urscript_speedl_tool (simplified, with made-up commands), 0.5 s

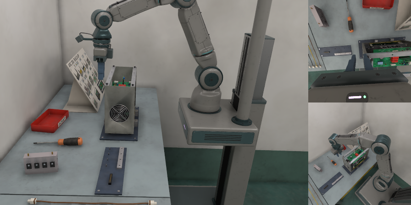R -199 342 1104, -2 100 0, -4 0 100, 23. Base. Camera 639, 2 38 93, 100 -6 0

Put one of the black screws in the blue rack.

speedl(in_tool([-0.033, 0.054, 0.011, 0.00, -0.03, 0.00]), a=5)
rq_move(201)
set_base([0.000, 0.000, 0.000])
